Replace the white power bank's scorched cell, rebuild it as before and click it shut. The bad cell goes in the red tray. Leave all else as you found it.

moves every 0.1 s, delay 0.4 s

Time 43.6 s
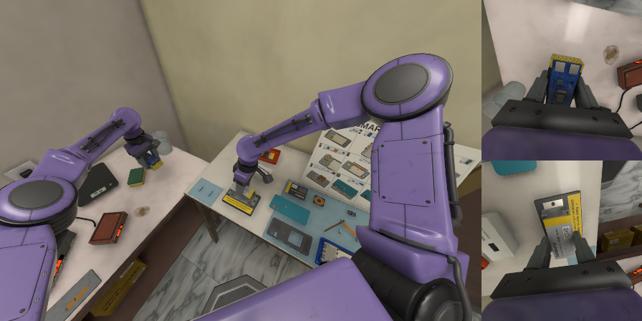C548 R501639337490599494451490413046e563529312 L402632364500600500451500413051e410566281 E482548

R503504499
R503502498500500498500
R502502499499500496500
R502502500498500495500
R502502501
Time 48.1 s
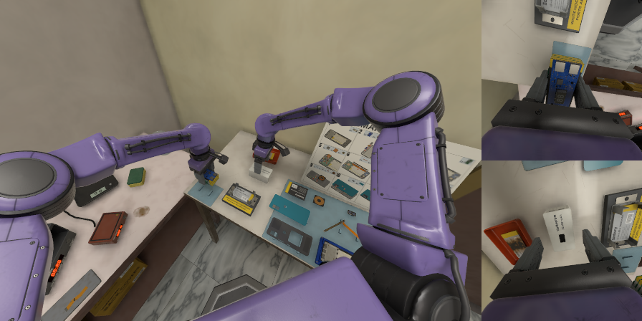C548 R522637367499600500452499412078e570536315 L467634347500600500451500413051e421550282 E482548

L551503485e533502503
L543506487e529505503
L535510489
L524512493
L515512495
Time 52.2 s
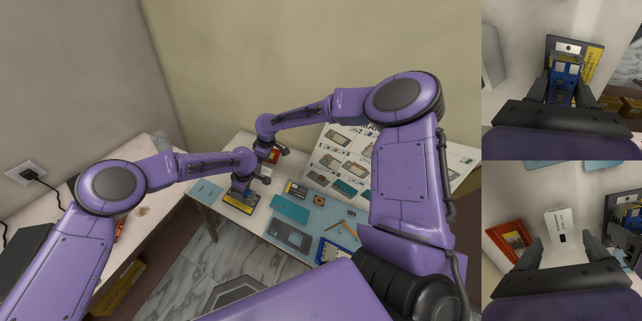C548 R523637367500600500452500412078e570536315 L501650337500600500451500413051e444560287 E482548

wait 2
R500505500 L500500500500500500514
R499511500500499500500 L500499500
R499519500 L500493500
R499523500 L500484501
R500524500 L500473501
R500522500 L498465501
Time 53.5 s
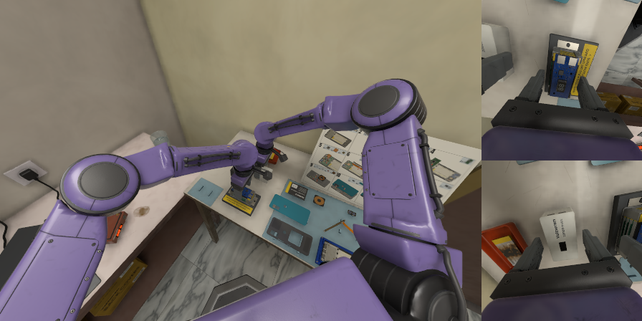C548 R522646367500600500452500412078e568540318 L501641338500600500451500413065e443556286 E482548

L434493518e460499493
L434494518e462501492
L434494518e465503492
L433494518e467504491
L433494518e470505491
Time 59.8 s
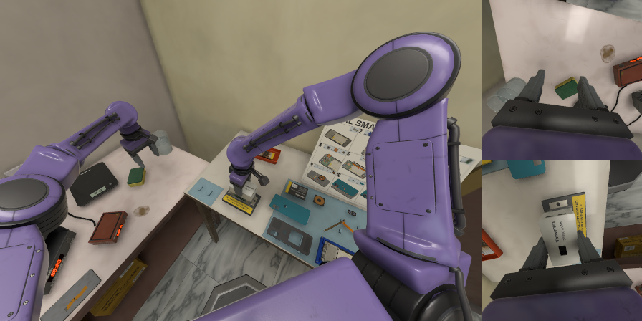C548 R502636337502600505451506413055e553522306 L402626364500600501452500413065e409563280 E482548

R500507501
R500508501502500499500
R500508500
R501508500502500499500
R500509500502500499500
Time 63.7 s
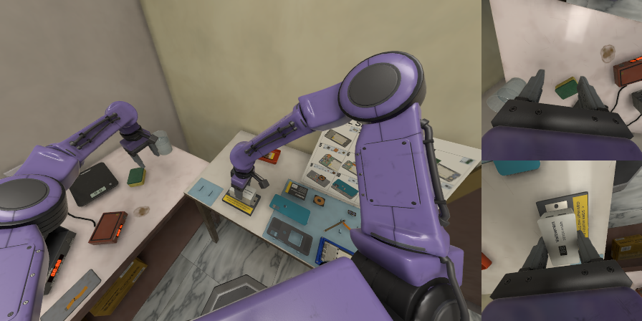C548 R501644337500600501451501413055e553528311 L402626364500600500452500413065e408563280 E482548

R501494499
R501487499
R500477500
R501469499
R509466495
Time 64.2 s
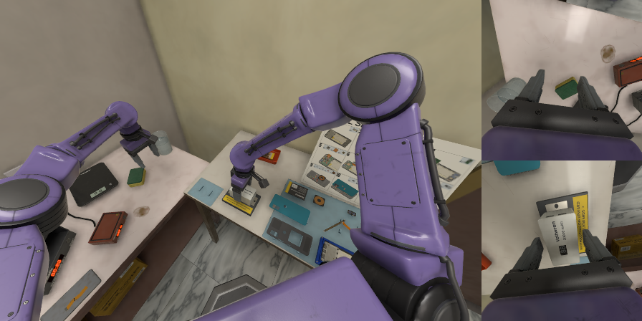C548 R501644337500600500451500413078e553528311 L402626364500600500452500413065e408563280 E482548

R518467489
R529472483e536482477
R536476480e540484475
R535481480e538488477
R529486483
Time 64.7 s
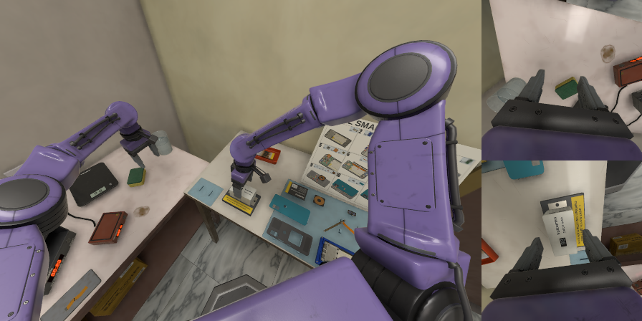C548 R502635337500600500451500413078e557523307 L402626364500600500452500413065e408563280 E482548

R518492489
hold
R503499498
hold
hold
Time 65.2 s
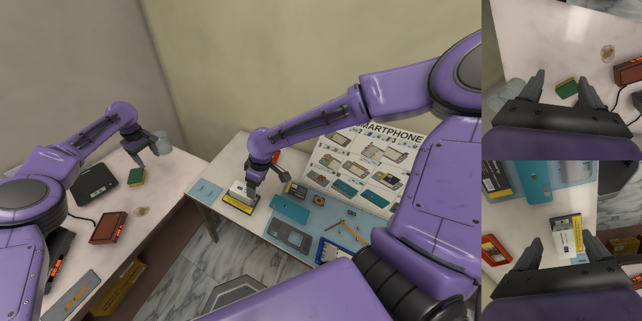C548 R514625330499600500451500413078e571517298 L402626364500600500452500413065e408563280 E482548

hold
hold
hold
hold
hold
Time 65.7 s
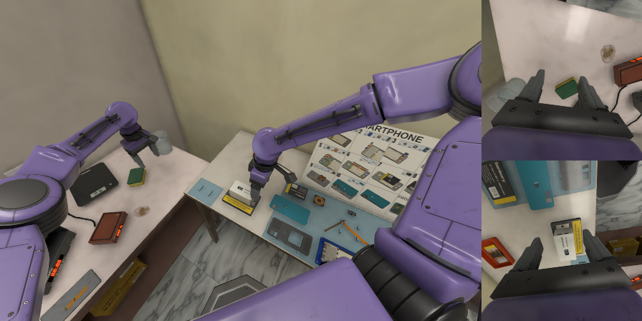C548 R517624329500600500451500413078e574517296 L402626364500600500452500413065e408563280 E482548

hold
hold
hold
hold
hold
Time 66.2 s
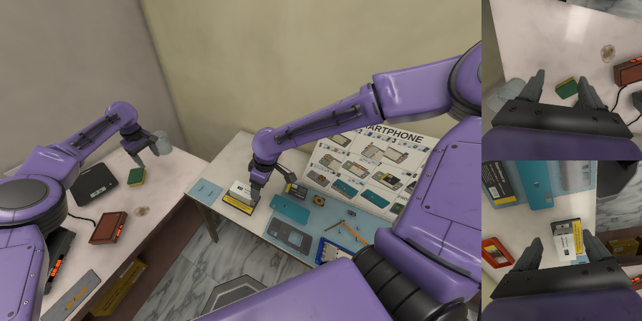C548 R517624329500600500451500413078e574517296 L402626364500600500452500413065e408563280 E482548

done
